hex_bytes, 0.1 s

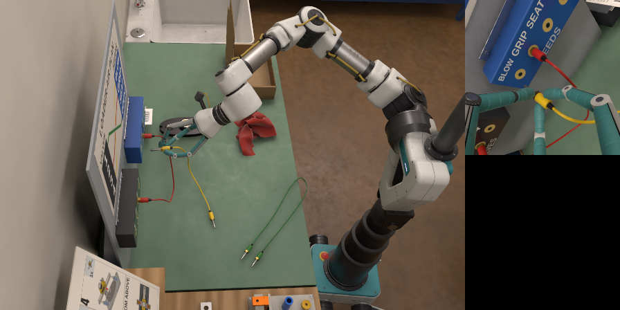R -116 1059 784, -73 69 -5, 68 73 6, 15, tips 0 -19 199, 11 2 199, -11 2 199. Camera 1314, 6 81 59, 100 -7 0

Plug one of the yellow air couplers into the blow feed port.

800800800800800800FF1800800800800800800800800800
